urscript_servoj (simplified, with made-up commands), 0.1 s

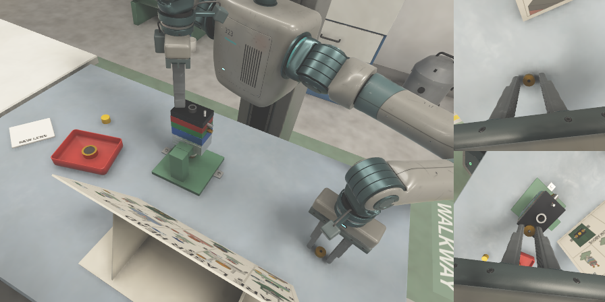R joints 124 9 -91 105 -57 86 -45, 431 63 1068, 0 0 -100, 65 76 0, 22. L joints 133 91 -126 126 -86 96 37, 391 504 872, 0 0 -100, 3 -100 0, 40. Torso joints 579. Camera 791 497 1495, -54 -41 -73, -68 73 9
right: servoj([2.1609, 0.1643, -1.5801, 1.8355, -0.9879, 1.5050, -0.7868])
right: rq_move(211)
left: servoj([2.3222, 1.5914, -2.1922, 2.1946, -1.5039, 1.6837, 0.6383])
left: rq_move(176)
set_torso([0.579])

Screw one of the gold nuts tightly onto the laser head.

right: servoj([2.2661, 0.1557, -1.6992, 1.8334, -0.9048, 1.4040, -0.2333])
right: rq_move(255)
left: servoj([2.3224, 1.5928, -2.1919, 2.1944, -1.5042, 1.6839, 0.6372])
